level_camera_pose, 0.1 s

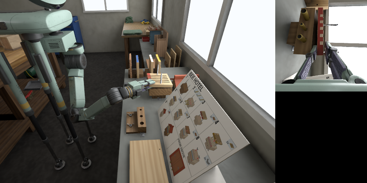R 67 441 729, 79 8 61, 7 -100 5, 23. Base. Camera 568, -1 56 83, 100 2 0
R517610432579508561507400505023 B500500500

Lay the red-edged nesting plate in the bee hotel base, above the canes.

R511609429579510561509401505036
